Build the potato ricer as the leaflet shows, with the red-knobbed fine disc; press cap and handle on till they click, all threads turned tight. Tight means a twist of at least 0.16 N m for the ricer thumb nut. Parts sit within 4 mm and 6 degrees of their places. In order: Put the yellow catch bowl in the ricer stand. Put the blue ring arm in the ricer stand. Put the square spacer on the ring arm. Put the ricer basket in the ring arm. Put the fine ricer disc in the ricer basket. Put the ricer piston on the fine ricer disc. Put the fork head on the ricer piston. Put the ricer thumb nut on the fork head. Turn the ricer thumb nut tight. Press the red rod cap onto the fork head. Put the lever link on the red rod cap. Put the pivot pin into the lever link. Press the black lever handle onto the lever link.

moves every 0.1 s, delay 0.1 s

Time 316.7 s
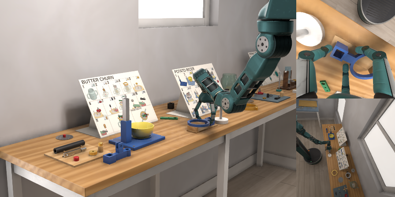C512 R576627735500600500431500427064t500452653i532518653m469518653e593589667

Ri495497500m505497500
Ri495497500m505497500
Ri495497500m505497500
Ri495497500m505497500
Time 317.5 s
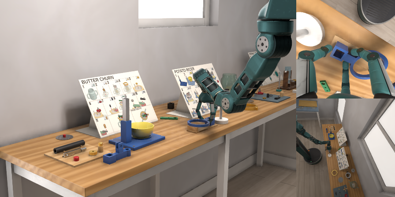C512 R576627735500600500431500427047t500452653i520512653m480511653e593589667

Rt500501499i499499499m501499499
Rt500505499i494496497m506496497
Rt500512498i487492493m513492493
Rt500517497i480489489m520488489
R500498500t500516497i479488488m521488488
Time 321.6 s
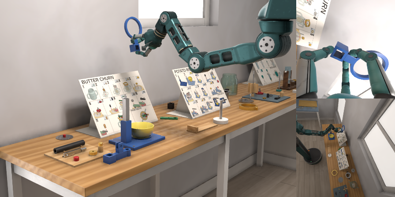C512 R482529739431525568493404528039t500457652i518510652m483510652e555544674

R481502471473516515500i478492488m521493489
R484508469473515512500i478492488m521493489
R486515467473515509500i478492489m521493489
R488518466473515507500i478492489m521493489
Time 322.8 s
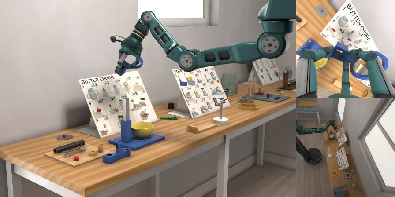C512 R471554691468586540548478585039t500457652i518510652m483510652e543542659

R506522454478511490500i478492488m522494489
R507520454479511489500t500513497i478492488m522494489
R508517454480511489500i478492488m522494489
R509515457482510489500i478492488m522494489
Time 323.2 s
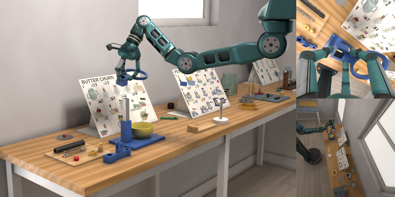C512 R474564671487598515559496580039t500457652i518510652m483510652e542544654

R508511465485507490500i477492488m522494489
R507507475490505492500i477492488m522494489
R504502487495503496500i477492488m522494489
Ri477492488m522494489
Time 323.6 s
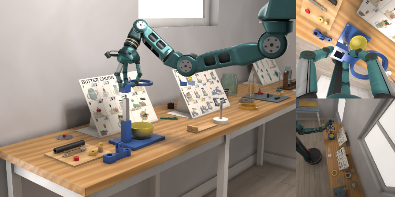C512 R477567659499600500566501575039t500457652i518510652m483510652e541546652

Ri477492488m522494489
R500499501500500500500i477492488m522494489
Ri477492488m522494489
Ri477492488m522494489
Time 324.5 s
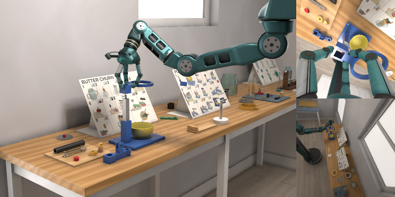C512 R478569663499600500566500575039t500457652i518510652m483510652e541545654

R501508508i477493488m522494489
R500511502i477493488m523495489
R500512499i476493488m523495489
R500511499i476493488m523495489
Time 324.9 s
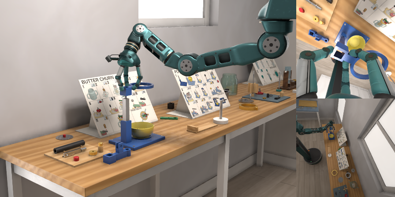C512 R478573666499600500566500575039t500457652i518510652m483510652e543547654

R500508500i476493488m523495489
R500507500i476493488m523495489
R501506500i476493488m523495489
R500506500i476493487m523495488
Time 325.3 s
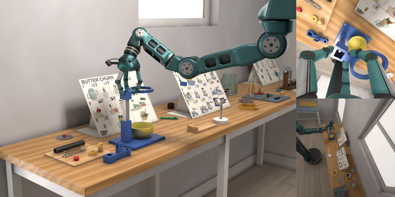C512 R478577666500600500566500575039t500457652i518510652m483510652e543549654

R500503500i476493487m523495488
Ri476493487m523495488
Ri476493488m523495489
Ri476493488m523495489
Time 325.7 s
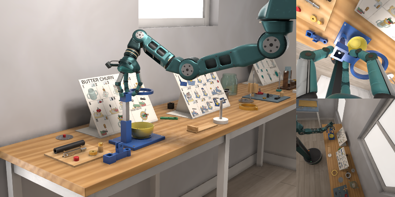C512 R478578666499600500566500575039t500457652i518510652m483510652e543550654

R500501500i476493487m523495488
R500510500i476493487m523495488
R501519500i476493488m523495489
R501525500i476493488m523495489
R500527500t500511497i477494488m523495488
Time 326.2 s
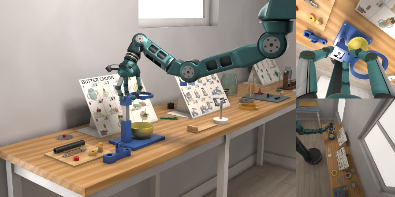C512 R478585666499600500566500575039t500457652i518510652m483510652e545554653

R501528500i476493488m523495488
R501526500i476493488m523495489
R500521500i476494488m523495489
R500517500i477494489m523495489
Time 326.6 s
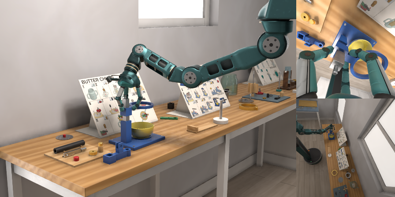C512 R478596666500600500566500575039t500457651i518510652m483510652e547559652

R500512500t500511498i476494488m523495489
R501509500i476494488m523495489
Ri476494488m523495489
Ri477494489m523495489
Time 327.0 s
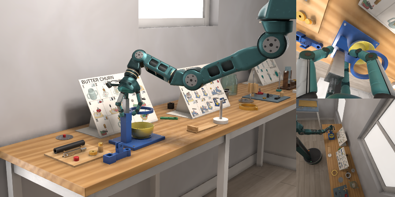C512 R478600666499600500566500575039t500457651i518510652m483510652e547560652

Ri477494489m523495489
R500501501i477494489m524496489
Ri477494489m524496489
Ri476494488m523496489
Rt500508498i482493491m518497492
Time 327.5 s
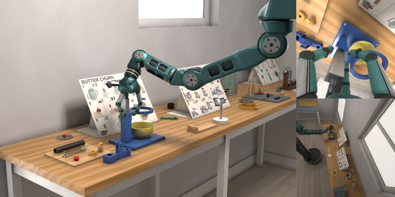C512 R478600666499600500566500575040t500456652i518511652m482510652e547560652

Rt500503500i493498498m506499498
Rt500499500i501500500m499500500
Rt500499500i501501500
Rt500498500i501501500m499501500
Rt500498500i502501500m498501500
R500501500t500494500i506504500m494504500
Rt500489500i517510499m482510499
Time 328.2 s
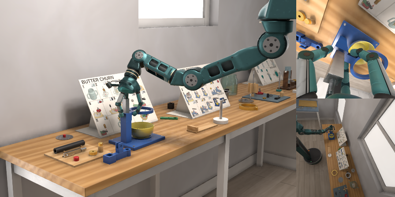C512 R478600666500600500566500575048t500453652i521512652m479512652e547560652

Rt500485501i523513500m476514500
Rt500490501m481511500
Rt500497500
Rt500502500
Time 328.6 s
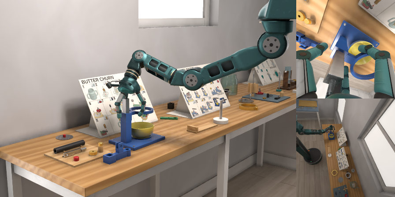C512 R478600666500600500566500575090t500439652i543525653m457525652e547560652

Rt500504500
Rt500504500
Rt500504500
Rt500504500
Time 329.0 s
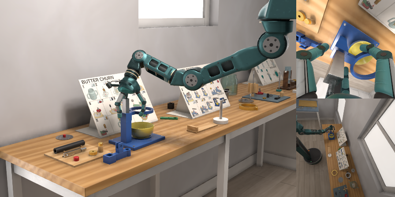C512 R478600666500600500566500575088t500445652i544525652m456525652e547560652

Rt500505500
hold
hold
hold
R500486500
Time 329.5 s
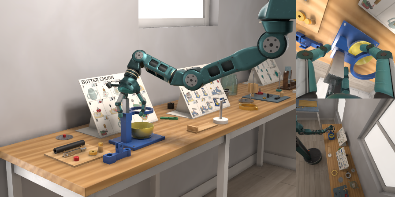C512 R478600666499600500566500575085t500449652i544525652m456525652e547560652

R500471500
R500459500
R501455501t500503500i498499500m502499500
R500455505502499501500t500508500i493496500m507496500
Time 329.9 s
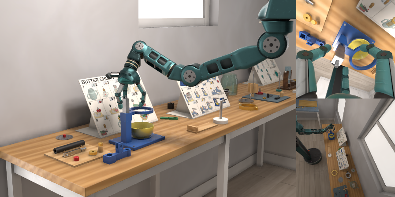C512 R478585666499600500566500575085t500449652i544525652m456525652e545554653

R497459511505496503500t500512500i490494500m510494500
R493471523511492506500t500508500i494496500m506496500
R491483535517488509500t500505499i494496499m506496499
R490489542520486510500t500502500i498499500m502499500
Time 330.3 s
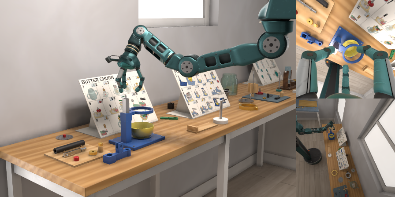C512 R475573675490598515558494581064t500460652i535520652m465520652e543547656

R490487543521485510500t500502500i497498500m503498500
R490485541522484509500t500509499i490494498m510494498
R491484539522484508500t500501500i499499500m501499500
R492482538523484506500t500507499i492495498m508495498
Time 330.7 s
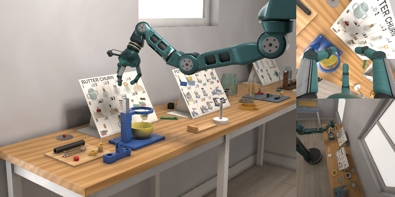C512 R470566693471587539540474588050t500466652i529516651m471516651e544545659

R492480536523483505500t500497501i504502501m496502501
R493478535524482504500
R495477534524482503500
R496476532524481501500
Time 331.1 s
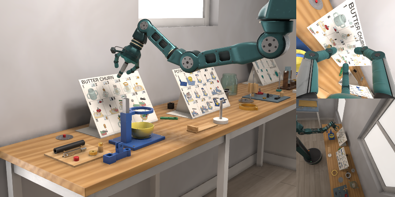C512 R467557709454569556521447582056t500464653i531518652m469518652e545543662

R497475529525480499500
R498476527525480498500
R499476525525480496500
R501476523525479494500
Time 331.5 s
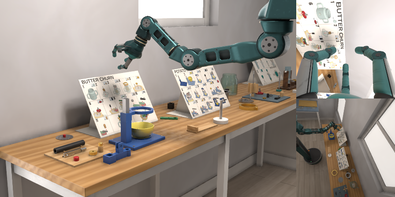C512 R465546721438549561497420560057t500463653i532519652m468519652e547541666

R503477521526478493500
R504480519526478491500
R506483517525478489500
R509485515524478486500
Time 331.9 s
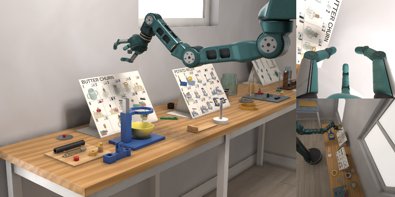C512 R467537729424536554472407523057t500463653i532519652m468519652e549538670

R511487513524478484500
R514491512523479482500
R517494512522479481500
R520497512520480479500
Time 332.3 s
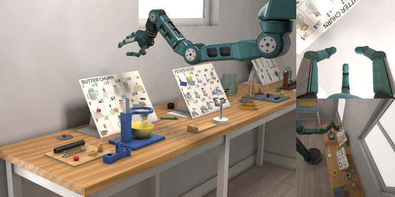C512 R472533734418539542449416480057t500463653i532519652m468519652e551536674

R522499512519481478500
R525501512517482477500
R528502512515482476500
R531503511514483475500
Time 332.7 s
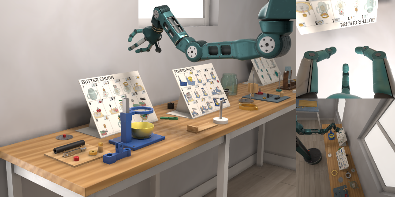C512 R483534739424557531437445446057t500463653i532519652m468519652e554533677

R534503511513484475500
R535503511511486475500
R537503511509487475500
R539502511507487474500
